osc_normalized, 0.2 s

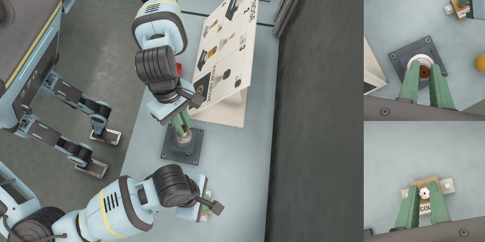R 698 -207 46, 44 4 -90, 7 -100 -1, 14. L 581 -49 158, 35 -21 -91, -51 -86 0, 15. Camera 653 -293 810, -11 37 -92, 95 30 0

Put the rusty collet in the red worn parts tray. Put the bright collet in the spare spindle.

[0.000, 0.000, 0.000, 0.000, 0.000, 0.000, 1.00, -0.015, 0.027, 0.088, 0.005, 0.004, 0.028, 1.00]
